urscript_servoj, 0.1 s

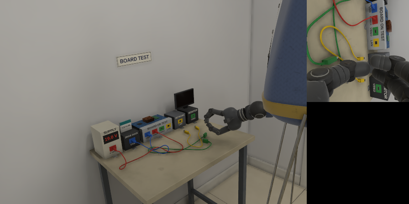R joints 9 67 -83 124 60 -33 56, 525 -364 96, 89 3 -46, 45 -25 85, 1, tips 0 8 164, 15 27 160, -15 36 178. Torso joints 914. Base. Camera 53 648 585, 60 -74 -29, -79 -60 -10
servoj([0.1653, 1.1725, -1.4492, 2.1709, 1.0425, -0.5774, 0.9731])
rq_move(253)
set_thumb([0.000, 0.008, 0.164])
set_index([0.015, 0.027, 0.160])
set_middle([-0.015, 0.036, 0.178])
set_torso([0.914])
set_base([0.000, 0.000, 0.0000])

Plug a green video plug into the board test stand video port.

servoj([0.1338, 1.0472, -1.4076, 2.2199, 1.2644, -0.8351, 0.9698])
set_middle([-0.015, 0.037, 0.179])
set_torso([0.915])
set_base([0.000, 0.000, 0.0004])
